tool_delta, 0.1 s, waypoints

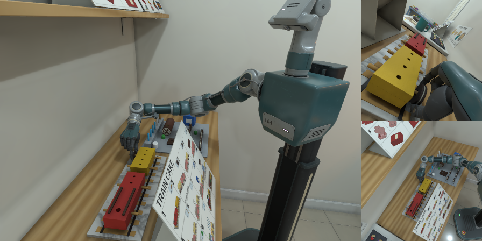R -199 569 832, 3 94 -34, -11 -34 -93, 25, tips 15 20 124, 15 75 125, 6 45 63, -10 42 56, -22 41 51. Base. Camera 615, 1 43 90, 100 -3 0

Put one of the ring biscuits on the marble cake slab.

R506499501500498500485t501512498i501488498m500500500r500500500l501499501 B500500500
